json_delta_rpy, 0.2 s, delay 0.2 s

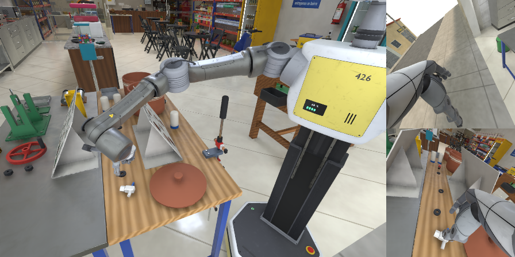R 649 -506 937, 15 -18 -97, -77 -64 0, 30, tips 13 19 134, 16 82 136, 7 47 80, -11 43 72. L 657 149 1321, 0 0 -100, -100 0 0, 104, tips 9 10 133, 25 -112 135, 7 -113 135, -11 -113 131. Base. Camera 858 66 1481, -61 -57 -54, -70 71 4

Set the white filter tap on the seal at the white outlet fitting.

{"right": {"position": {"x": -0.5, "y": 0.4, "z": -12.5}}}
